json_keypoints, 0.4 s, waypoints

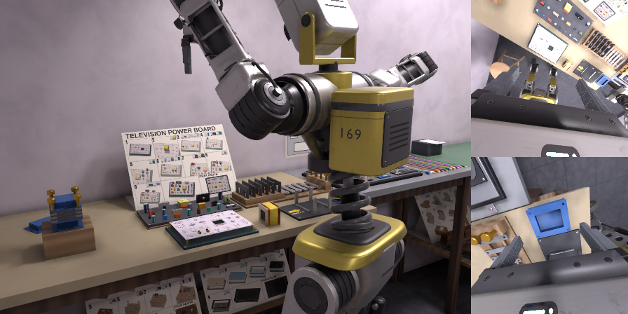R 258 -504 99, 0 0 -100, -94 35 0, 110. L 441 10 492, 0 0 -100, 0 -100 0, 110. Base. Camera -434 782 489, 68 -70 -22, -72 -70 -2
{"right": {"points": [258.4, -503.9, 219.1, 319.1, -526.8, 99.1, 197.5, -480.9, 99.2]}, "left": {"points": [440.6, 10.5, 612.0, 440.5, -54.5, 492.0, 440.6, 75.5, 492.0]}, "base": [0.0, 0.0, 0.000]}

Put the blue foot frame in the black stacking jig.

{"right": {"points": [256.6, -505.4, 149.4, 318.2, -525.6, 29.3, 194.8, -484.7, 29.5]}, "left": {"points": [440.9, 10.2, 611.9, 440.8, -54.8, 491.9, 440.8, 75.2, 491.9]}, "base": [-0.1, 0.0, 0.000]}
